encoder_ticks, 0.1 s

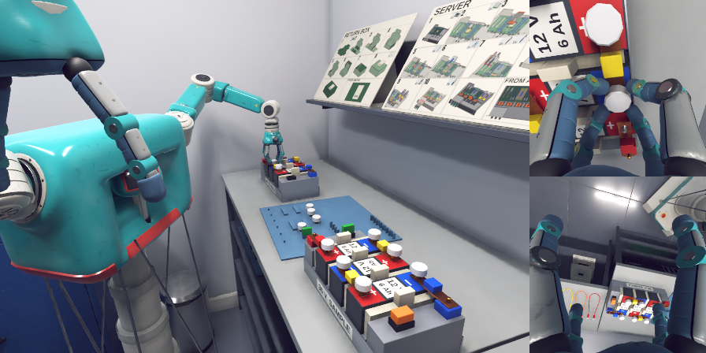R joints 122 88 -86 89 -61 115 121, 388 -418 1275, -1 0 -100, 0 100 0, 126, tips 0 -73 123, 72 0 123, 0 72 123, -72 0 123. L joints 64 121 -84 108 -72 69 -114, 277 606 990, 0 0 -100, -38 -93 0, 30, tips 0 21 123, 21 0 123, 0 -22 124, -22 0 123. Torso joints 458. Base. Camera 587 -578 1341, -27 91 -32, 96 26 -7
3435,3048,1065,3055,1349,3360,3420,126,0,-73,123,72,0,123,0,72,123,-72,0,123,2778,3423,1095,3275,1229,2828,754,30,0,21,123,21,0,123,0,-22,124,-22,0,123,458,0,0,2048

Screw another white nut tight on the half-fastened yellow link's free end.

3435,3048,1065,3054,1349,3360,3420,126,0,-73,123,72,0,123,0,72,123,-72,0,123,2750,3422,1119,3274,1235,2826,1093,33,0,23,123,22,0,123,0,-23,124,-23,0,123,458,0,0,2048
